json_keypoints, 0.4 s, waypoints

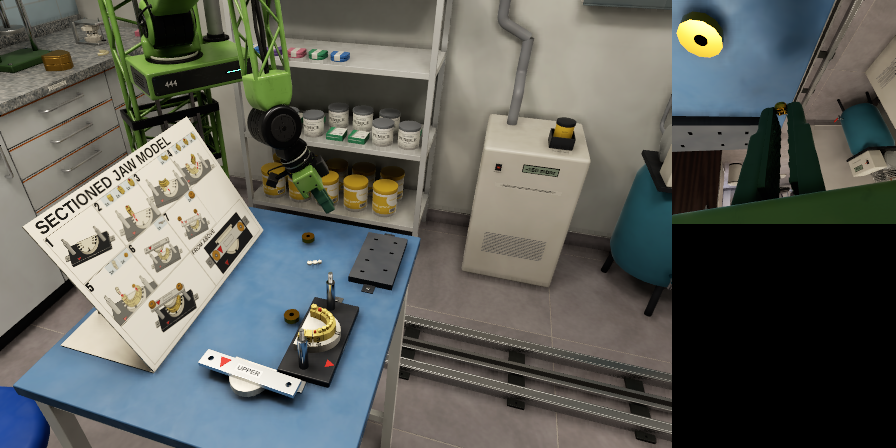R 839 40 912, 23 41 -88, -88 48 0, 9. Base. Camera 1589 -490 1513, -67 48 -57, 59 81 -1
{"arm": {"points": [811.3, -9.2, 1018.4, 851.3, 32.6, 912.3, 825.9, 46.6, 912.2]}, "base": [0.0, 0.0, 0.000]}

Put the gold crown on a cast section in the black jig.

{"arm": {"points": [869.7, -53.8, 1121.1, 914.5, -18.8, 1014.9, 899.4, -5.4, 1014.9]}}
